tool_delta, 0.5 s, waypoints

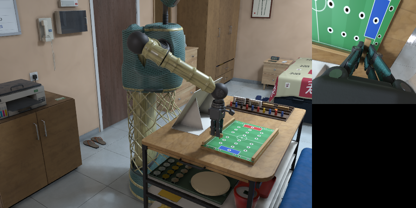R 319 656 1348, 0 100 1, -60 1 -80, 13. Base. Camera 749, 0 34 94, 100 1 0

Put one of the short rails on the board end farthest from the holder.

R496544527499500500487 B500500500
